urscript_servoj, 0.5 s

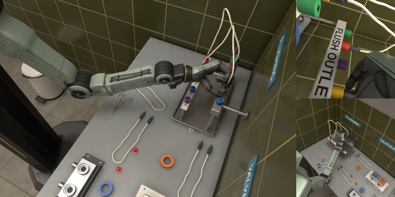R joints 5 25 85 3 -26 -71, 868 -96 1070, 73 -61 -30, 68 70 24, 10, tips 22 36 129, 23 77 130, 8 52 89, -13 48 80. Torso joints 678. Base. Camera 521 -584 1770, 4 55 -83, 100 -7 0
servoj([0.0916, 0.4422, 1.4911, 0.0479, -0.4589, -1.2345])
rq_move(233)
set_thumb([0.022, 0.036, 0.129])
set_index([0.023, 0.077, 0.130])
set_middle([0.008, 0.052, 0.089])
set_ring([-0.013, 0.048, 0.080])
set_torso([0.678])
set_base([0.000, 0.000, 0.0000])

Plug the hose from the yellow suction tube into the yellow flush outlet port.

servoj([0.0547, 0.3792, 1.6024, -0.0322, -0.5073, -1.1597])
rq_move(230)
set_thumb([0.022, 0.035, 0.129])
set_index([0.023, 0.078, 0.130])
set_middle([0.007, 0.053, 0.091])
set_base([0.000, 0.000, -0.0008])
